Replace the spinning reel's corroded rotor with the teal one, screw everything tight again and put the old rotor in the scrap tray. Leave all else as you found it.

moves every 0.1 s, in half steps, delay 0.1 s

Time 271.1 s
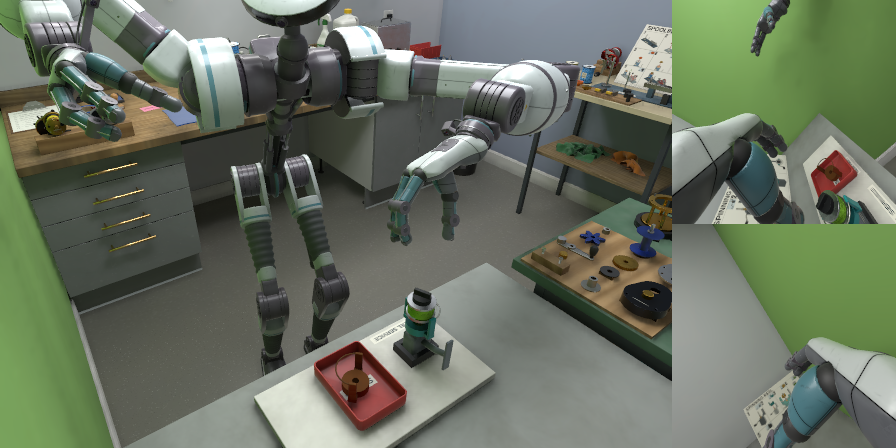C533 R434552407589538474479481404119t521486652i530630654m506630655e335500537 L537609419493590457582530548090t521497653i534387655m509387654e631585541

hold
hold
hold
hold
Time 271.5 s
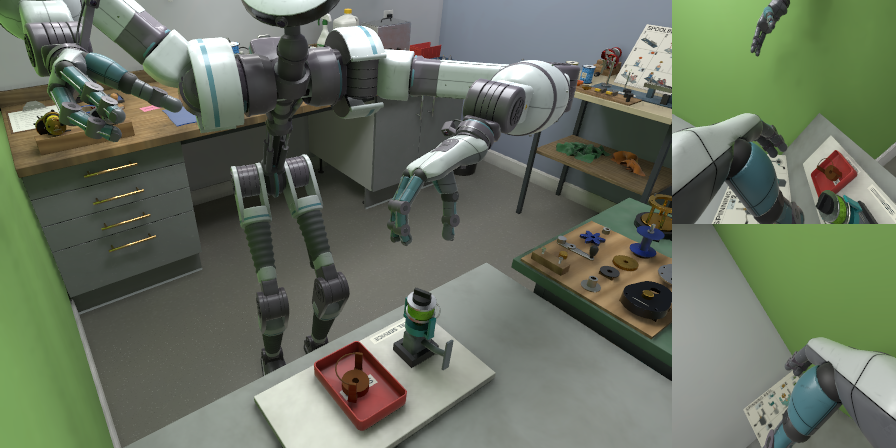C533 R434552407589538474479481404119t521486652i530630654m506630655e335500537 L537609419493590457582530548090t521497653i534387655m509387654e631585541

done
